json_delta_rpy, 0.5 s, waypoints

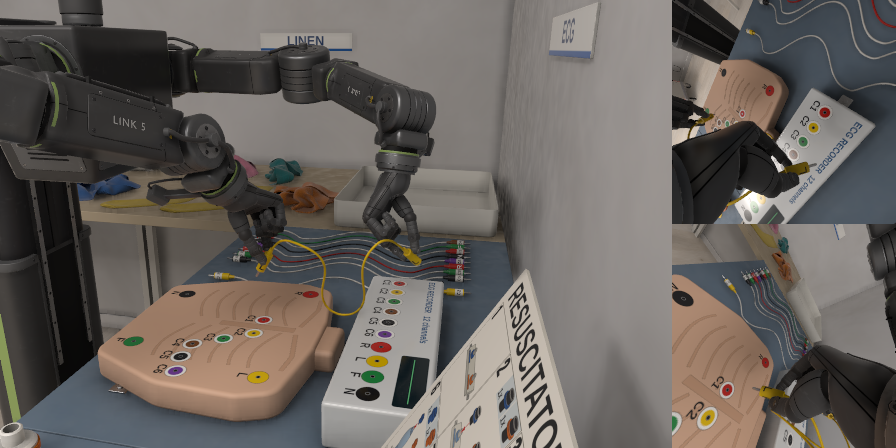R 400 -143 150, 34 -3 -94, 13 99 1, 2, tips 14 29 104, 13 49 105, 5 38 53, -9 37 47, -18 35 43. L 596 -77 147, 53 -29 -80, 83 -2 56, 2, tips 13 -29 105, 14 -49 106, 5 -38 53, -9 -36 47, -18 -35 43. Base. Camera 653 -850 431, -20 93 -30, 98 21 0

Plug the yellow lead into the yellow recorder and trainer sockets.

{"right": {"position": {"x": 31.9, "y": -101.9, "z": -6.6}, "rotation": {"roll": -1.2, "pitch": -24.0, "yaw": -2.8}, "grip": 0.00, "thumb": {"thumb_x": 1.5, "thumb_y": 9.0, "thumb_z": -3.0}, "index": {"index_x": 1.5, "index_y": -9.0, "index_z": -3.0}, "middle": {"middle_x": -0.1, "middle_y": 0.1, "middle_z": 0.7}, "ring": {"ring_x": -0.4, "ring_y": -0.6, "ring_z": 0.3}, "little": {"little_x": 0.3, "little_y": -0.2, "little_z": 0.4}}, "left": {"position": {"x": -18.8, "y": -110.7, "z": 6.5}, "rotation": {"roll": -26.0, "pitch": 14.5, "yaw": 24.6}, "grip": 0.00, "thumb": {"thumb_x": 1.2, "thumb_y": -13.0, "thumb_z": -4.1}, "index": {"index_x": 2.1, "index_y": 13.3, "index_z": -5.0}, "middle": {"middle_x": 0.0, "middle_y": 0.0, "middle_z": -0.2}, "ring": {"ring_x": -0.1, "ring_y": -0.2, "ring_z": -0.4}, "little": {"little_x": 0.3, "little_y": 0.0, "little_z": 0.1}}, "base": {"forward": -0.1, "left": 0.1, "turn_left": 0.0}}
